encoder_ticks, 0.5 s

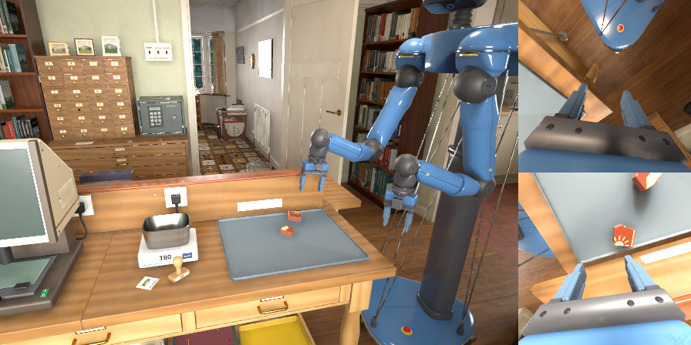R joints -30 26 87 -8 -111 110, 535 11 138, 9 -9 -99, 99 13 8, 70. L joints 10 -24 137 0 -113 40, 271 250 96, 0 0 -100, -76 64 0, 62. Torso joints 691. Base. Camera 781 1219 642, -2 -94 -34, -100 2 0
1712,2346,3043,1961,780,3295,70,2160,1773,3609,2045,765,2502,62,691,0,0,2048

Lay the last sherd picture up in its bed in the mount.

1723,2539,2603,1954,941,3432,70,2160,1773,3609,2046,764,2502,62,691,0,0,2048
